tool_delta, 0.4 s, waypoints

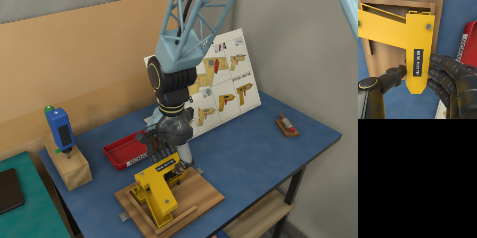R -24 574 571, -2 100 4, -61 -5 79, 41, tips 0 -33 176, 30 31 178, 0 31 178, -30 31 178. Camera 1407, 0 60 80, 100 1 0

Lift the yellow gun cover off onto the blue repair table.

R340511493499500500485t500511497i500493499m500494499r500494499
